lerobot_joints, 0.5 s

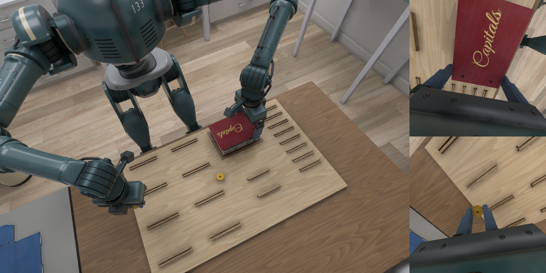R joints 90 35 -93 84 -90 87 -107, 527 -180 95, 0 -1 -100, 41 91 -1, 24. L joints 110 50 -124 108 96 -68 141, 439 245 66, 1 0 -100, -100 4 -1, 105. Torso joints 388. Base. Camera 763 -25 700, -48 16 -86, 45 89 -8
{"right_j1.pos": 89.6, "right_j2.pos": 35.0, "right_j3.pos": -93.0, "right_j4.pos": 83.9, "right_j5.pos": -90.4, "right_j6.pos": 87.4, "right_j7.pos": -106.6, "right_grip.pos": 22, "left_j1.pos": 109.6, "left_j2.pos": 50.1, "left_j3.pos": -124.4, "left_j4.pos": 108.1, "left_j5.pos": 96.3, "left_j6.pos": -67.8, "left_j7.pos": 140.9, "left_grip.pos": 96, "t1.pos": 387.7, "forward.pos": 0.0, "left.pos": 0.0, "turn_left.pos": 0.0}

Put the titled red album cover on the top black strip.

{"right_j1.pos": 89.6, "right_j2.pos": 35.0, "right_j3.pos": -93.0, "right_j4.pos": 83.9, "right_j5.pos": -90.4, "right_j6.pos": 87.4, "right_j7.pos": -106.6, "right_grip.pos": 16, "left_j1.pos": 108.7, "left_j2.pos": 50.7, "left_j3.pos": -124.8, "left_j4.pos": 107.7, "left_j5.pos": 95.4, "left_j6.pos": -67.2, "left_j7.pos": 140.3, "left_grip.pos": 91, "t1.pos": 387.7, "forward.pos": 0.0, "left.pos": 0.0, "turn_left.pos": 0.0}
